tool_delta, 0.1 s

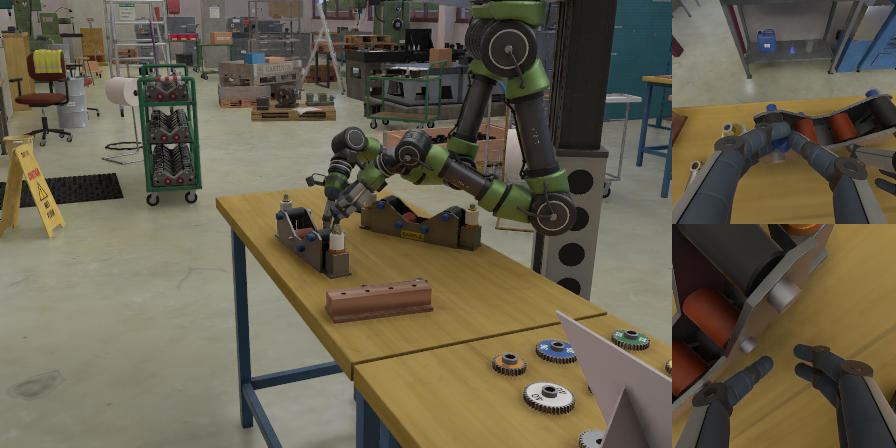R -20 551 1695, -17 99 -2, 23 6 97, 22, tips 0 -20 146, 12 19 146, -12 19 147. L 4 456 1548, -71 66 -22, -23 8 97, 4, tips 0 12 145, 12 -2 144, -12 -16 147. Base. Camera 595, 0 30 95, 100 0 0

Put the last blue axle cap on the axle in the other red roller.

R500500500500500500499t500500500i500500500m500500500 L531530533484480500496t500494498i500500500m500510497 B500500500
